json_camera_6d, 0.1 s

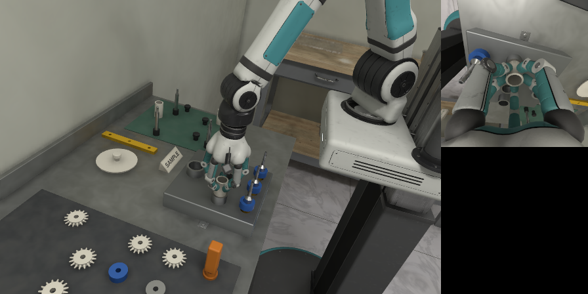R 3 90 833, -15 82 55, -50 -54 67, 25, tips 0 -19 146, 19 -6 145, 12 17 146, -13 17 146, -20 -6 145. Base. Camera 638, 15 -83 -54
{"arm": {"position": [0.003, 0.090, 0.833], "rotation": [-0.850, 0.174, -0.497, -0.504, -0.545, 0.670], "gripper": 0.025, "thumb": [0.000, -0.019, 0.146], "index": [0.019, -0.006, 0.145], "middle": [0.012, 0.017, 0.146], "ring": [-0.013, 0.017, 0.146], "little": [-0.020, -0.006, 0.145]}, "base": [0.000, 0.000, 0.000]}

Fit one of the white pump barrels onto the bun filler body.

{"arm": {"position": [0.003, 0.098, 0.838], "rotation": [-0.850, 0.174, -0.497, -0.504, -0.543, 0.671], "gripper": 0.010, "thumb": [0.000, 0.006, 0.130], "index": [-0.012, 0.004, 0.123], "middle": [-0.011, -0.010, 0.120], "ring": [0.011, -0.010, 0.120], "little": [0.011, 0.005, 0.124]}, "base": [0.000, 0.000, 0.000]}
